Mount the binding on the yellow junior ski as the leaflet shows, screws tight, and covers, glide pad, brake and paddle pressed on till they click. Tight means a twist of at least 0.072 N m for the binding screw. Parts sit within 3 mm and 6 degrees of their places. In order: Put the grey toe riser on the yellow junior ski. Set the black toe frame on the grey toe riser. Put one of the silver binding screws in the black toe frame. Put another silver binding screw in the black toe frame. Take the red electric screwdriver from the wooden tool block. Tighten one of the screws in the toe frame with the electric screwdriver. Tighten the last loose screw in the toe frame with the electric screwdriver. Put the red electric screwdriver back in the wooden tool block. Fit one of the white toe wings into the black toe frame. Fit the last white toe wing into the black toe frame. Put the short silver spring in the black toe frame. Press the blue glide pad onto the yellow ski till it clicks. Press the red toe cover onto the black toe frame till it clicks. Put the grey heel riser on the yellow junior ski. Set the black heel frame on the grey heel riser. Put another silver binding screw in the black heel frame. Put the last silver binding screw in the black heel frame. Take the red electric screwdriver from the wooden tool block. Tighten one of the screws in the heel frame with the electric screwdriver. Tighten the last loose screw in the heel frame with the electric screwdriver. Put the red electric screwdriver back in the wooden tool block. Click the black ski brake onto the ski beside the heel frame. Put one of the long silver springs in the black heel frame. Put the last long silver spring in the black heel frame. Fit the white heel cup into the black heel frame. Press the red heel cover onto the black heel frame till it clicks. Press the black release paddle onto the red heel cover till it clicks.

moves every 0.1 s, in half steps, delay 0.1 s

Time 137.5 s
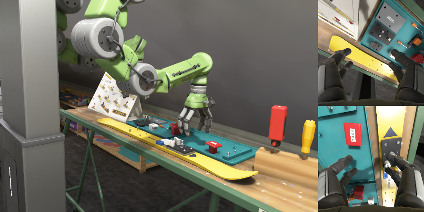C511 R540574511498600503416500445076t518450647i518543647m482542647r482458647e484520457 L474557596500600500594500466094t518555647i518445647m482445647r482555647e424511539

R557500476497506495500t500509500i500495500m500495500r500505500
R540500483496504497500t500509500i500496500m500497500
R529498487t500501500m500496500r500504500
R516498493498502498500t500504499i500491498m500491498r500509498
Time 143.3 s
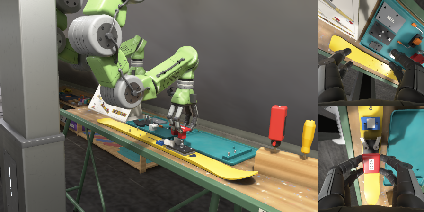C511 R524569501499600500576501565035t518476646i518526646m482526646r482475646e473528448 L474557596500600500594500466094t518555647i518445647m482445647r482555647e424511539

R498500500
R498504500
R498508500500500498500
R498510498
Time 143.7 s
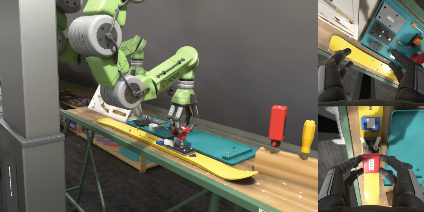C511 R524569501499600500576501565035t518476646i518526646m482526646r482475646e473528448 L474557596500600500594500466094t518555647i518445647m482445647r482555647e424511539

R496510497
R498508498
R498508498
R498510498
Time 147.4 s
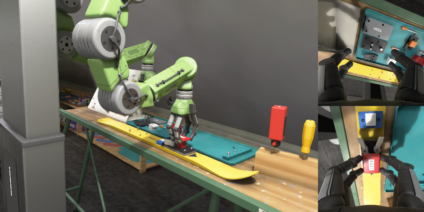C511 R524578501500600500576500565040t518473646i518529646m482529646r482473646e472532446 L489564605499600499581500441094t518555647i518445647m482445647r482555647e436509551

R498476500t500498500 L547552529503526496500
R498470498 L529540518503518494500
R501474496t500499501i500502500m500502500r500497500 L518528512503512496500
R514486492498502500500t500498501r500497500 L509516506503506496500
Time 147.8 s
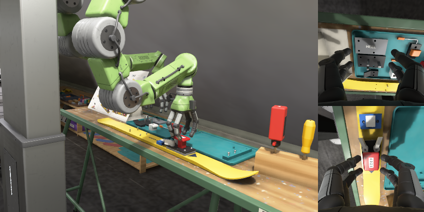C511 R524574501500600500576500565045t518470646i518531646m482531646r482470646e472530446 L500575612499600499567500426094t518555647i518445647m482445647r482555647e445508558

R533496488496504499500t500498501
R558502484496504497500t500498500m500501500
R577504478494506497500
R597504471493508495500
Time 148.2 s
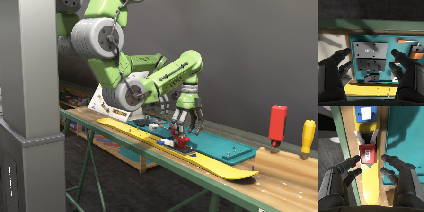C511 R531572499501600498577500564048t518468647i518532646m482532646r482468646e475530449 L501577613500600500565500424094t518555647i518445647m482445647r482555647e446509559

R610504468493510493500 L498498498
R610506468493510493500
R601506470491508494500
R584504475493506495500
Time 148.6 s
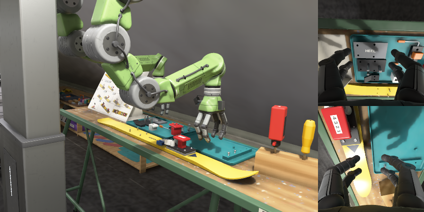C511 R552574493503600493581501558049t518467646i518532646m482532646r482468646e487529456 L501578613500600500565500424094t518555647i518445647m482445647r482555647e446509559

R565504482495506495500
R543506486497504495500
R529506489497502495500
R513504494
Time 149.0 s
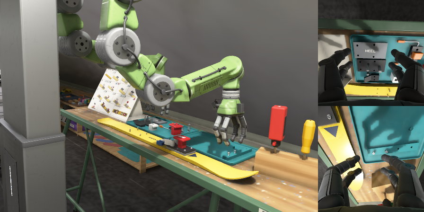C511 R567575489505599489584502555049t518467646i518532646m482532646r482468646e497527460 L501578613500600500565500424094t518555647i518445647m482445647r482555647e446509559

hold
R498498500
hold
hold
hold
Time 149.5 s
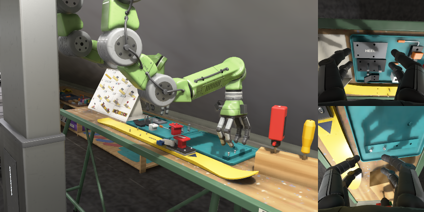C511 R569576488506599488584501555049t518467646i518532646m482532646r482468646e498527460 L501577613500600500565500424094t518555647i518445647m482445647r482555647e446509559

Rt500498501i500503501m500503501r500497501
Rt500488503i500513503m500512503r500487503
Rt500475503i500527503m500527503r500473503
Rt500469501i500535500m500535500r500465500
Rt500473498i500529497m500530497r500471497
Rt500483497
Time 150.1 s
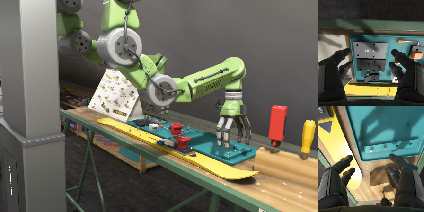C511 R569576488506599488584501555097t518444650i518557650m482557650r482443650e498527460 L501577613500600500565500424094t518555647i518445647m482445647r482555647e446509559

Rt500490497i500507498r500493498
hold
Rt500499500
Rt500502500i500499500m500499500r500501500
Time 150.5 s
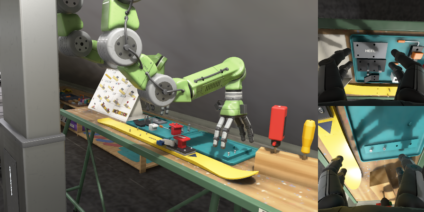C511 R569576488506599488584501555126t518426646i518574647m482574647r482426647e498527460 L501577613500600500565500424094t518555647i518445647m482445647r482555647e446509559

Rt500510500i500493500m500494500r500507500 L498506500500502500500
Rt500512500i500488500m500489500r500512500 L496518501
Rt500511500i500489500m500489500r500511500 L496530501
Rt500508500i500489500m500489500r500511500 L496536499
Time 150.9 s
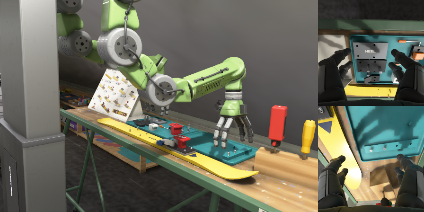C511 R569576488506599488584501555117t518434647i518567647m482568647r482433647e498527460 L501579614500600500564500423094t518555647i518445647m482445647r482555647e446509559

Rt500506500i500489500m500489500r500511500 L496534499
Rt500505500i500489500m500489500r500511500 L498528500
Rt500505500i500489500m500489500r500511500 L498516498
Rt500506500i500489497m500489499r500511497 L498506498
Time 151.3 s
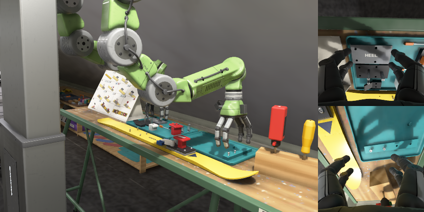C511 R569576488506599488584501555094t518443647i518553647m482554647r482447647e498527460 L501586614500600500564500423094t518555647i518445647m482445647r482555647e447511560

Rt500507500i500489493m500489494r500511493
Rt500508500i500488487m500488489r500512487
Rt500509497i500488486m500488485r500512486
Rt500509494i500489491m500489489r500511491
